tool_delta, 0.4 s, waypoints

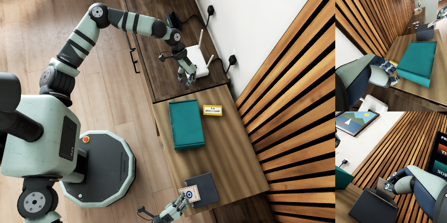R 61 1023 5, 60 42 69, 46 -88 14, 0, tips 12 34 105, 18 44 105, 3 43 106, -10 43 102. L 76 978 480, -16 90 -40, -89 5 46, 15, tips 12 -26 104, 18 -53 105, 4 -53 105, -10 -54 102. Base. Camera 1135, 0 94 33, 100 0 0

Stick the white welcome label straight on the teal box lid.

R523515482506500504500t501507498i500496499m501496498r500499500 L500500500500500500501t500500500i500500500m500500500r500499499 B500500500
